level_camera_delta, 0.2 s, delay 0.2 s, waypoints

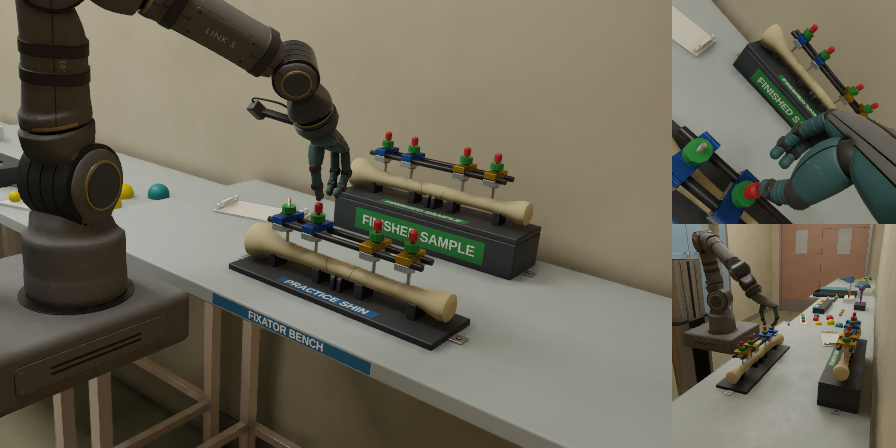R 5 269 997, 0 100 0, 62 0 79, 21, tips 13 23 104, 20 56 105, 6 56 106. Base. Camera 423, 2 31 95, 100 -7 0

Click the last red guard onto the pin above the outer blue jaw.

R420497584500500500502t500499500i500501500m500501500 B500500500
